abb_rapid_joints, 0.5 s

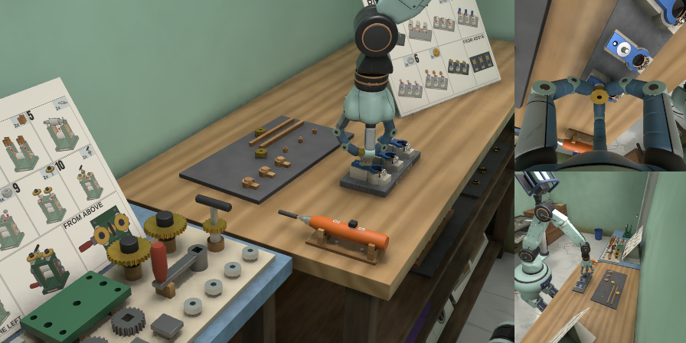R joints -17 17 118 -12 35 -153, 390 111 57, 4 -6 -100, -100 1 -4, 20, tips 0 -19 132, 15 8 132, -17 8 132. Torso joints 225. Base. Camera -14 1125 584, 48 -75 -46, -85 -53 -2
MoveAbsJ [-17.4,17.2,117.7,-11.8,35.1,-152.7], vmax, fine, tool0;
g_MoveTo 20.3;
Set_thumb [0.0,-18.9,131.8];
Set_index [14.9,8.3,131.9];
Set_middle [-16.7,8.1,131.5];
Set_torso [225.5];
Set_base [0.0,0.0,0.0];

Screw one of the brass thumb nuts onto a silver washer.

MoveAbsJ [-17.3,17.3,118.1,-13.2,34.5,-151.6], vmax, fine, tool0;
g_MoveTo 5.4;
Set_thumb [0.0,-13.1,128.7];
Set_index [8.2,2.8,127.1];
Set_middle [-9.5,4.4,127.8];
Set_base [0.0,0.1,0.0];
